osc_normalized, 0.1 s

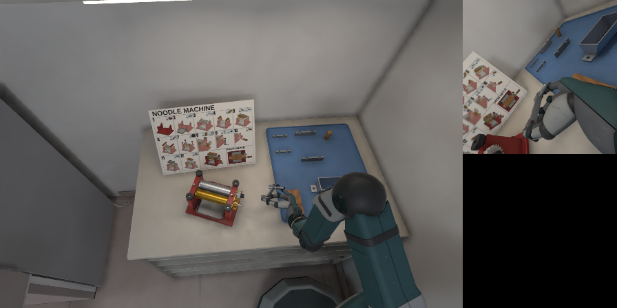R 552 -82 90, 88 40 -24, 28 -87 -41, 43, tips 15 9 125, 24 99 125, 4 35 119. Base. Camera 321 265 1012, 43 -30 -85, -57 -82 0

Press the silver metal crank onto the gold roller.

[-0.020, 0.097, -0.007, 0.185, -0.090, -0.018, 0.40, 0.000, 0.000, 0.000, 0.000, 0.000, 0.000, 0.000, 0.000, 0.000, 0.000, 0.000, 0.000]
